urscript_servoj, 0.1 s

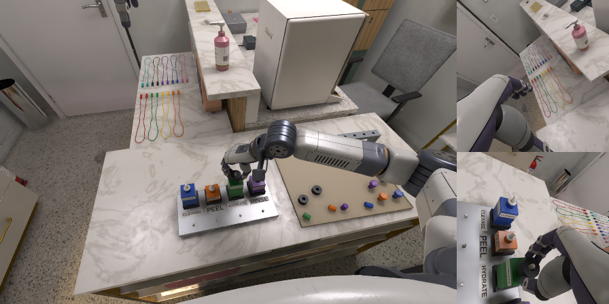R joints 50 51 -69 117 58 -55 9, 465 -111 141, -1 -1 -100, 58 81 -1, 26, tips 15 25 124, 24 67 126, 6 66 125, -10 41 57, -22 41 52. L joints 106 21 -65 78 66 -102 51, 619 80 560, 0 0 -100, -100 0 0, 96, tips 15 12 123, 21 -106 124, 4 -106 125, -13 -107 122, -28 -104 102. Torso joints 802. Base. Camera 124 -16 688, 62 -13 -77, -20 -98 0
servoj([0.8727, 0.8864, -1.2032, 2.0454, 1.0197, -0.9565, 0.1496]) # right
rq_move(186) # right
set_thumb([0.015, 0.025, 0.124]) # right
set_index([0.024, 0.067, 0.126]) # right
set_middle([0.006, 0.066, 0.125]) # right
set_ring([-0.010, 0.041, 0.057]) # right
set_little([-0.022, 0.041, 0.052]) # right
servoj([1.8463, 0.3579, -1.1277, 1.3633, 1.1605, -1.7815, 0.8842]) # left
rq_move(0) # left
set_thumb([0.015, 0.012, 0.123]) # left
set_index([0.021, -0.106, 0.124]) # left
set_middle([0.004, -0.106, 0.125]) # left
set_ring([-0.013, -0.107, 0.122]) # left
set_little([-0.028, -0.104, 0.102]) # left
set_torso([0.802])
set_base([0.000, 0.000, 0.0000])

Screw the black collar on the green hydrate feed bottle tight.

servoj([0.7719, 0.8327, -1.1495, 2.1505, 0.6160, -1.1710, 0.7252]) # right
rq_move(226) # right
set_thumb([0.018, 0.047, 0.118]) # right
set_index([0.022, 0.055, 0.123]) # right
set_middle([0.005, 0.056, 0.121]) # right
set_little([-0.021, 0.041, 0.051]) # right
servoj([1.8464, 0.3571, -1.1282, 1.3617, 1.1600, -1.7810, 0.8833]) # left
set_base([0.000, 0.000, 0.0001])
